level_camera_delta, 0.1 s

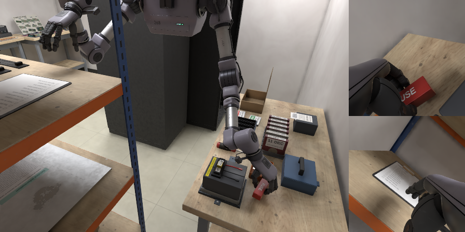R -407 212 833, -11 97 -23, -33 -26 -91, 96, tips 15 -12 123, 26 105 124, 5 106 125, -16 106 122, -40 102 103. L 358 721 615, 0 100 0, -78 0 63, 26, tips 15 -28 124, 22 -68 125, 5 -68 125, -12 -41 58, -27 -38 54. Base. Camera 755, 0 52 85, 100 0 0

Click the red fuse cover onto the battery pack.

R500500500 L495469502500499500485t504465485i498520493m500520492r500500499l500499498 B500500500
